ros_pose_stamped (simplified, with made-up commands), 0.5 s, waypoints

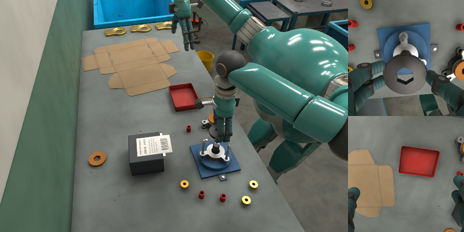R 400 -259 272, 0 0 -100, 0 100 0, 126, tips 0 -75 146, 12 74 147, -12 74 147. L 445 125 147, 1 1 -100, -32 -95 -1, 51, tips 0 34 145, 12 -35 147, -12 -34 146. Base. Camera 772 549 715, -27 -66 -70, -92 40 -1
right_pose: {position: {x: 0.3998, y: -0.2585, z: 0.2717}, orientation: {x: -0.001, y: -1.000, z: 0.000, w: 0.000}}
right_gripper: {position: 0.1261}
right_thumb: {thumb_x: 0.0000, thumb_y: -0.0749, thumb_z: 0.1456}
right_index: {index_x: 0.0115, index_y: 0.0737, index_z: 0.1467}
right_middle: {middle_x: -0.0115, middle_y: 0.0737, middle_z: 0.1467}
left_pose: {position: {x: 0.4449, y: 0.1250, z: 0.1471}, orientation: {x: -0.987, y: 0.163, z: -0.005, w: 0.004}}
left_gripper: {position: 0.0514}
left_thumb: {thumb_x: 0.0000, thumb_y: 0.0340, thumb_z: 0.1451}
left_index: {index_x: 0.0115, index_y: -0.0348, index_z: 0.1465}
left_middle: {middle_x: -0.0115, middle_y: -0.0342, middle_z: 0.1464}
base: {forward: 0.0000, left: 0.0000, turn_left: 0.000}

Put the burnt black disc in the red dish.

right_pose: {position: {x: 0.4000, y: -0.2587, z: 0.2717}, orientation: {x: -0.001, y: -1.000, z: 0.000, w: 0.000}}
left_pose: {position: {x: 0.4452, y: 0.1250, z: 0.1472}, orientation: {x: -0.986, y: 0.164, z: -0.005, w: 0.005}}
left_gripper: {position: 0.0367}
left_thumb: {thumb_x: 0.0000, thumb_y: 0.0184, thumb_z: 0.1413}
left_index: {index_x: 0.0115, index_y: -0.0212, index_z: 0.1444}
left_middle: {middle_x: -0.0115, middle_y: -0.0220, middle_z: 0.1444}
base: {forward: 0.0006, left: 0.0016, turn_left: -0.029}
